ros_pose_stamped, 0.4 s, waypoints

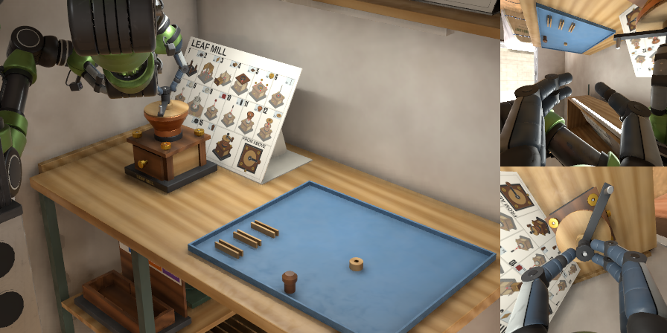R 558 269 236, -3 1 -100, -93 37 3, 21, tips 0 -19 146, 12 19 147, -12 18 147. L 415 231 292, 37 -83 -41, 92 38 6, 33, tips 0 26 146, 12 -25 146, -12 -25 146. Base. Camera -564 -1135 880, 64 64 -44, 70 -72 -3
right_pose: {position: {x: 0.5584, y: 0.2694, z: 0.2358}, orientation: {x: 0.560, y: -0.828, z: -0.014, w: 0.009}}
right_gripper: {position: 0.0209}
right_thumb: {thumb_x: 0.0000, thumb_y: -0.0193, thumb_z: 0.1455}
right_index: {index_x: 0.0115, index_y: 0.0188, index_z: 0.1466}
right_middle: {middle_x: -0.0115, middle_y: 0.0185, middle_z: 0.1468}
left_pose: {position: {x: 0.4154, y: 0.2306, z: 0.2917}, orientation: {x: 0.480, y: 0.689, z: -0.281, w: 0.464}}
left_gripper: {position: 0.0332}
left_thumb: {thumb_x: 0.0000, thumb_y: 0.0255, thumb_z: 0.1457}
left_index: {index_x: 0.0115, index_y: -0.0246, index_z: 0.1464}
left_middle: {middle_x: -0.0115, middle_y: -0.0250, middle_z: 0.1461}
base: {forward: 0.0000, left: 0.0000, turn_left: 0.000}

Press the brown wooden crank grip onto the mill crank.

right_pose: {position: {x: 0.5589, y: 0.2702, z: 0.2360}, orientation: {x: 0.811, y: -0.585, z: -0.010, w: 0.014}}
right_gripper: {position: 0.0033}
right_thumb: {thumb_x: 0.0000, thumb_y: -0.0053, thumb_z: 0.1395}
right_index: {index_x: 0.0115, index_y: 0.0064, index_z: 0.1423}
right_middle: {middle_x: -0.0115, middle_y: 0.0075, middle_z: 0.1428}
left_pose: {position: {x: 0.4154, y: 0.2307, z: 0.2917}, orientation: {x: 0.480, y: 0.689, z: -0.282, w: 0.464}}
left_gripper: {position: 0.0337}
left_thumb: {thumb_x: 0.0000, thumb_y: 0.0261, thumb_z: 0.1453}
left_index: {index_x: 0.0115, index_y: -0.0245, index_z: 0.1463}
base: {forward: 0.0000, left: -0.0001, turn_left: 0.000}
